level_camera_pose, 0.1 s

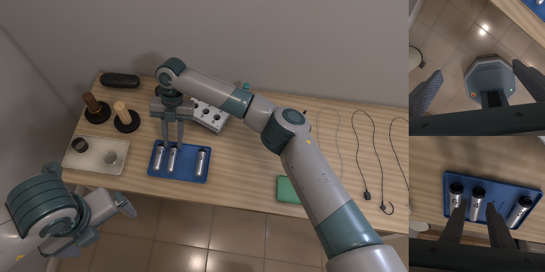R -104 832 388, -6 92 -38, 99 2 -10, 34. L -221 639 81, 0 100 0, 81 0 59, 128. Camera 897, 0 89 45, 100 0 0
R474708347494592462599502490034 L445660270500600500581500559128

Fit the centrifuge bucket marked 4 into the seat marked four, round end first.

R474710346494588452599500489034
